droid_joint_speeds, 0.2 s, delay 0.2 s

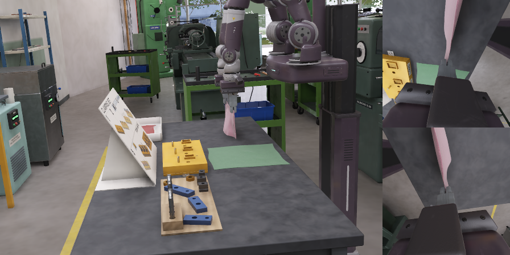R joints -16 10 58 99 0 14 -75, 334 -109 132, 0 0 -100, 100 2 0, 2. L joints -20 17 46 107 1 10 -69, 329 92 132, 0 0 -100, -100 -3 0, 2. Torso joints 822. Base. Camera 544 1868 506, -2 -97 -24, -100 4 -6

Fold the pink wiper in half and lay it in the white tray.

[0.23, -0.11, -0.19, 0.01, 0.00, 0.29, -0.23, 1.00, -0.13, -0.05, -0.21, -0.10, 0.00, 0.37, 0.13, 1.00, 0.000, 0.000, 0.000, 0.00]
